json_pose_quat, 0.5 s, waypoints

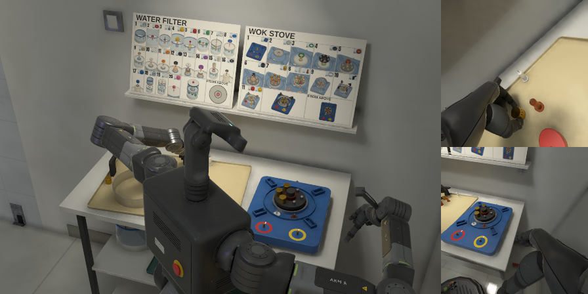R 477 -136 200, -35 36 -87, 83 55 -11, 96, tips 15 -12 123, 21 106 124, 4 106 125, -13 107 122, -28 104 102. L 355 623 31, 0 0 -100, -85 -53 0, 11, tips 15 -29 124, 15 -66 125, 7 -44 67, -10 -40 59, -21 -40 54. Base. Camera -543 -887 1309, 48 68 -56, 82 -57 0
{"right": {"position": [0.477, -0.136, 0.200], "rotation": [0.250, -0.468, -0.845, -0.072], "gripper": 0.096, "thumb": [0.015, -0.012, 0.123], "index": [0.021, 0.106, 0.124], "middle": [0.004, 0.106, 0.125], "ring": [-0.013, 0.107, 0.122], "little": [-0.028, 0.104, 0.102]}, "left": {"position": [0.355, 0.623, 0.031], "rotation": [0.001, 0.875, -0.485, 0.003], "gripper": 0.011, "thumb": [0.015, -0.029, 0.124], "index": [0.015, -0.066, 0.125], "middle": [0.007, -0.044, 0.067], "ring": [-0.010, -0.040, 0.059], "little": [-0.021, -0.040, 0.054]}, "base": [0.000, 0.000, 0.000]}

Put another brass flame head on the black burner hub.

{"left": {"position": [0.358, 0.618, 0.062], "rotation": [0.001, 0.877, -0.481, 0.003], "gripper": 0.000, "thumb": [0.015, -0.034, 0.123], "index": [0.016, -0.061, 0.124], "middle": [0.006, -0.044, 0.066], "ring": [-0.011, -0.043, 0.058], "little": [-0.021, -0.040, 0.053]}}
